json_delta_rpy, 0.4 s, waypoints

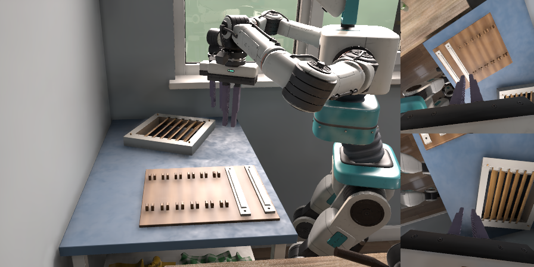R 500 -49 148, -1 -7 -100, 100 -7 0, 23. L 367 318 219, 4 -1 -100, 100 0 4, 13. Base. Camera 153 1257 572, 28 -88 -38, -95 -31 0

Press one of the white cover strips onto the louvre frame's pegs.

{"right": {"position": {"x": 6.0, "y": 30.0, "z": -67.5}, "rotation": {"roll": 4.1, "pitch": -0.7, "yaw": -17.8}}, "left": {"position": {"x": -6.6, "y": 11.4, "z": 2.5}, "rotation": {"roll": 0.4, "pitch": 2.0, "yaw": -0.1}}, "base": {"forward": -0.2, "left": 0.0, "turn_left": 0.0}}
